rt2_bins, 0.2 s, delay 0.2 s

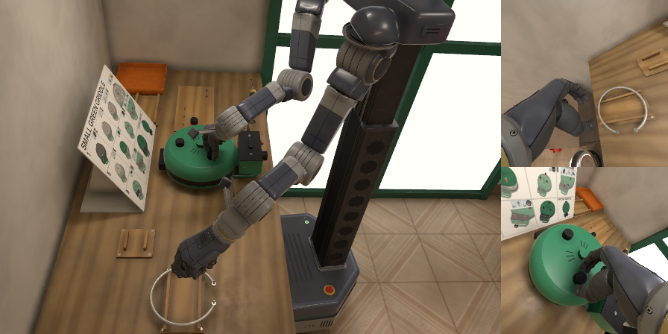R 413 27 125, 0 0 -100, 21 -98 0, 35, tips 15 22 124, 23 71 125, 7 71 125, -10 41 66, -21 39 59. L 500 504 208, 0 0 -100, -99 -16 0, 42, tips 15 -18 124, 23 -75 126, 6 -75 125, -10 -40 66, -21 -39 60. Base. Camera 548 1085 1092, -18 -70 -69, -98 17 8

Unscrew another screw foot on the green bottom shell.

0 128 128 127 129 128 128 162 128 128 128 128 128 128 128 128 128 128 128 128 128 128 128 128 128 128 128 128 128 144 128 128 128 128 128 128 128 128 128 128 128 128 128 128 128 128 128 128
